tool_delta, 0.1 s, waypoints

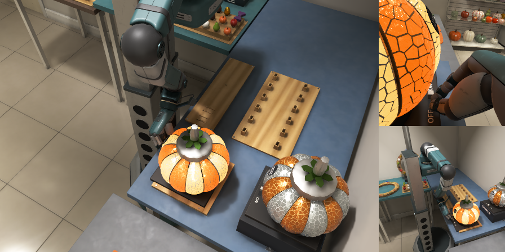R -73 947 620, 27 81 -53, -80 -12 -59, 0, tips 14 42 124, 18 51 125, 6 44 65. Base. Camera 978, 0 79 61, 100 0 0

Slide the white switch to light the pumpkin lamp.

R495512473500500500510t500488500i498515501m500500507
